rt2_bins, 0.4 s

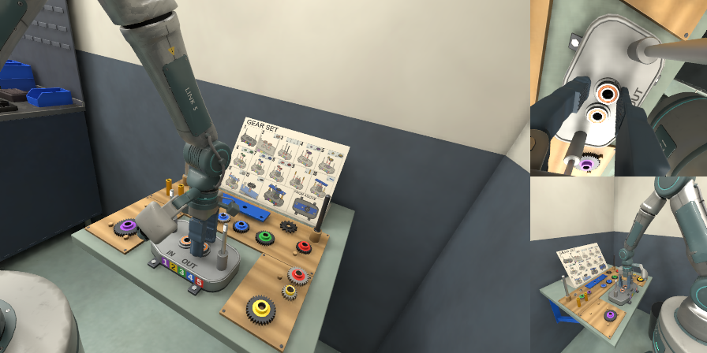R 341 -256 44, -10 2 -99, -97 24 10, 44. Base. Camera -104 -390 503, 89 0 -45, 8 -98 16

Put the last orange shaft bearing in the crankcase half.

0 128 128 136 127 125 128 130 128 128 128
